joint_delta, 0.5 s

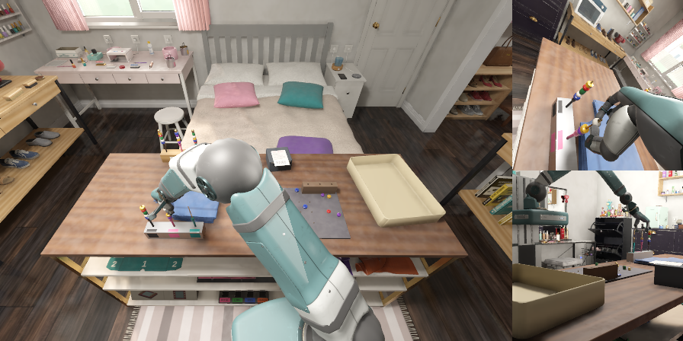R joints -41 43 97 4 1, 511 422 987, 0 0 -100, 77 64 0, 5, tips 18 32 106, 19 60 109, 7 44 63. Torso joints 725. Base. Head -8 47. Camera -7 162 1680, 69 -10 -72, -14 -99 0

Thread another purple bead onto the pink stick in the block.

R556402619478526511t499493500i498508500m500500510 B500500500
